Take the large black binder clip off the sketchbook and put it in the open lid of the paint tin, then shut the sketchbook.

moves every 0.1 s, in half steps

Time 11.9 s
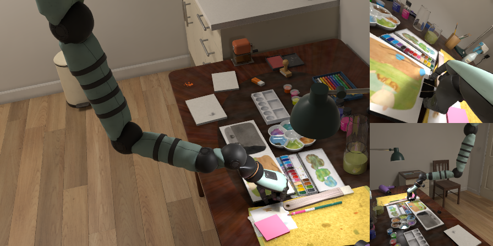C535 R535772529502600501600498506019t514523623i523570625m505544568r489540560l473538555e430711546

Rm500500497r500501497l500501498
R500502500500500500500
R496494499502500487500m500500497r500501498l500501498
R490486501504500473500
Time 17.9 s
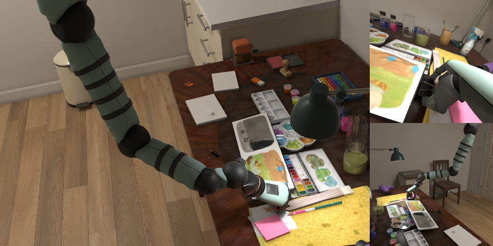C535 R536773526504595529600498495014t518524623i523570625m505536575r489536568l472540550e436709537

hold
R484524497498500507500
R487512498489502506500
R491502503486502503500m500499505r500498503
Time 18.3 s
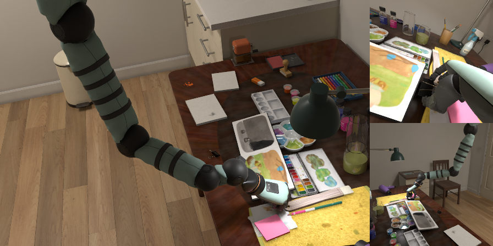C535 R536773525503597523600498495014t519525623i523570625m505537576r489537568l472540550e434710539

R495494504486500503500r500497502
R499484504484500501500m500499505
R506474504482502498500m500500506r500497503
R504470507482500498500m500501507r500499505
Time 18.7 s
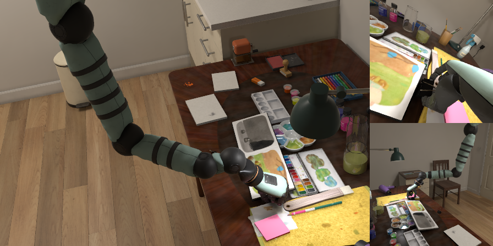C535 R535770526502599512600498495014t519524623i523571625m505535579r489534569l472540550e431711544

R503468508483498499500m500502507r500500506
R501466515487496500500
R500466525494492502500
R502464531497488503500
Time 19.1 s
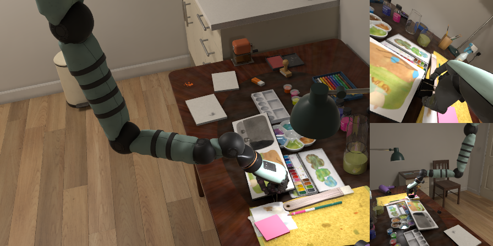C535 R535762529502600501600498499013t518524623i523571626m505535582r490533572l472540550e429712547

R502464531499488503500
R501478521501492502500
hold
R500502500
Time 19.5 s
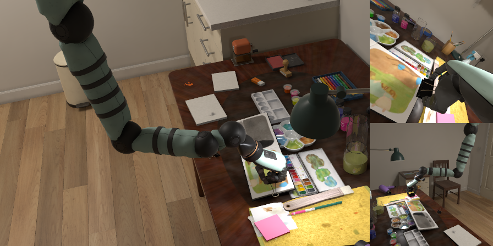C535 R536757534501600500600499505013t518524623i523571626m505535582r490533572l472540550e430711547

hold
R503498503
R525482517
R549468532
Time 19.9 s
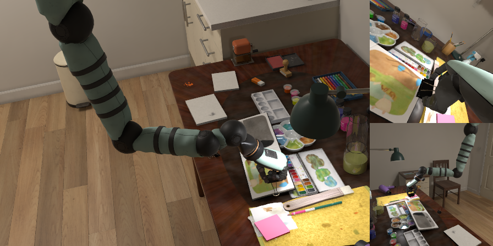C535 R536756534500600500600500505013t518524623i523571626m505535582r490533572l472540550e432711546

R566472539
R570490538
R574504536
R577514535
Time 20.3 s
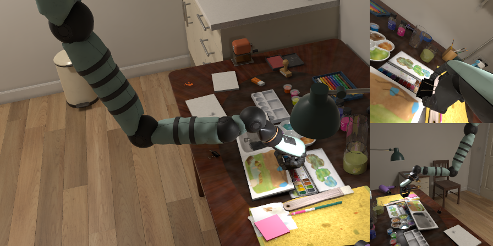C535 R553753543500600501600500505013t518524623i523571626m505535582r490533572l472540550e445707547

R579516532
R576516531
R567516530
R556518529
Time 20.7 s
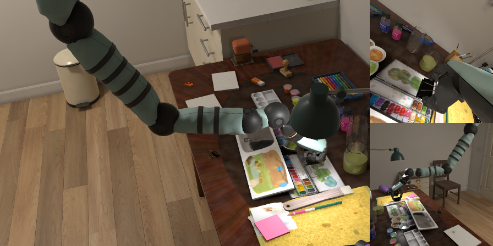C535 R570756550500600501600500505013t518524623i523571626m505535582r490533572l472540550e461699549

R541522526497500499500
R529526528495500497500
R514534529495500497500
R503538528493500498500
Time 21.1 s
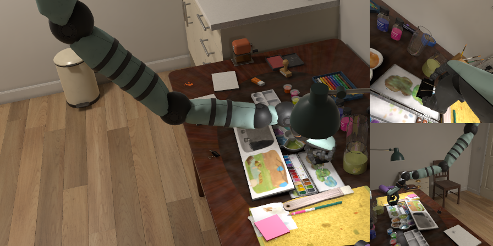C535 R577762556501600498600499505013t518524623i523571626m505535582r490533572l472540550e469694553

R501536527493500498500
R498534526496500499500
R498526518496500499500
R498520513495500497500
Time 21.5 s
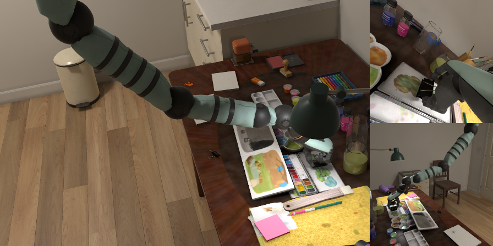C535 R577770561501600494600499505013t518524623i523571626m505535582r490533572l472540550e471692557

R499516511495500497500
R498512507494500500500
R499508503
hold
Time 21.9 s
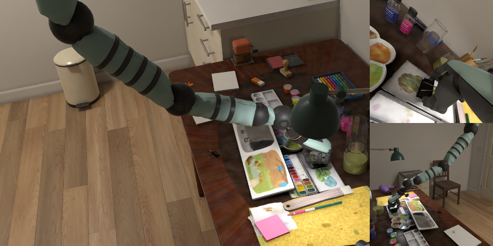C535 R577772563502599490600499505014t518524623i523571626m505535582r490533573l472540550e472691559

hold
hold
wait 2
Rt501515497i498481495m500500501r500500502
Rt500499500i500499500m500501500r500501500
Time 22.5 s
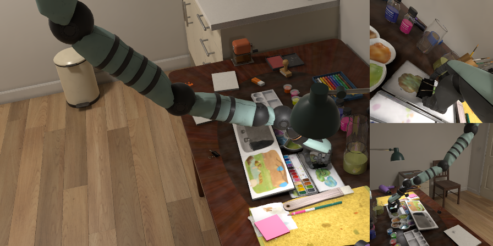C535 R577772563502599490600499505014t518524623i523571626m505535582r490533573l472540550e472691559

Ri500501500r500501500
Rr500500501
Rt501503499i500499499r500500502
Ri500499500
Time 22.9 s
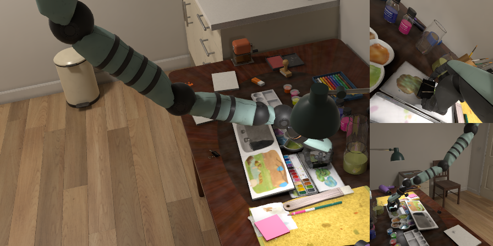C535 R577771563502599489600498505021t517519624i523575626m505536582r489533571l472540550e472691559

Rt499498500i500502500m500502498r500503499l500499503
Rt498493501i500506500m500504496l501498505
Rt498488501i501510500m500505495r499505497l501498506
Rt498490501m500504498r500504499l500498506
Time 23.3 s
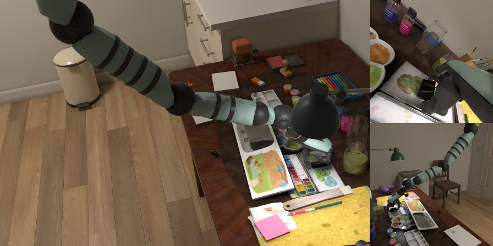C535 R577772563502599489600498505032t516513624i524581626m505539578r489536569l473538555e472691559

Rt499495500i500504500m500503498r499507497
Rm500503497r499506498
Rt499497500i500499500r500505498l500500501
Rt499496500r500502499
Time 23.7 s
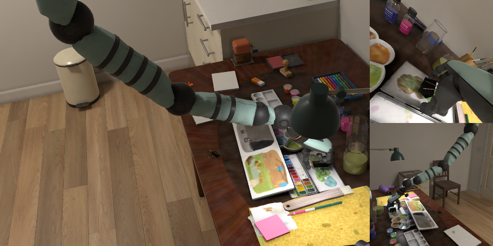C535 R577772563502599490600498505038t515511624i524585626m505543574r488544565l473537559e472691559

hold
R496504499t499496500r500499500
Rt499495500
R498502501r500498501
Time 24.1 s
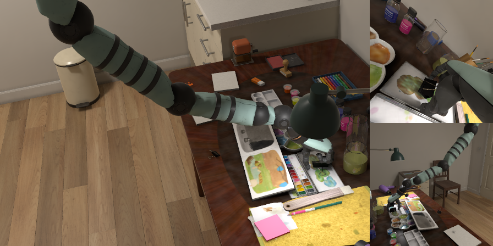C535 R577772563502599490600499505039t515510624i524584626m505543574r488543565l473538559e472691559

R503500501r500498501
R506498500
R509494501t500496500r500499500
R509490501r500499500
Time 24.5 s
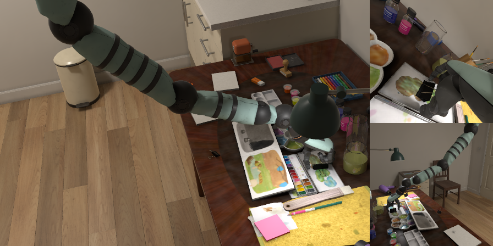C535 R578771563502599490600499505042t514506624i524583626m505543574r489541565l473538559e474690559

R509488501t501500500i500503500
R506490500t501503500i500501500
hold
hold
Rt500501500
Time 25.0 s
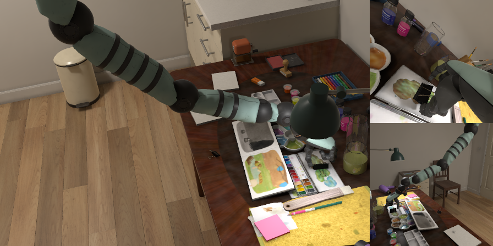C535 R579769563502599490600499505041t515508624i524585626m505543574r489540566l473538559e474689559

hold
R498486501
R494462500
R479448501
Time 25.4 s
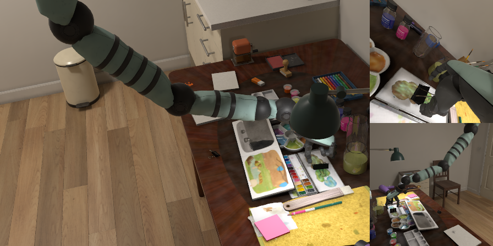C535 R578764563502599490600499505041t515508624i524585626m505543574r489540566l473538559e472691559

R456446502
R438450504
R428456505496500501500
R429464507491498503500
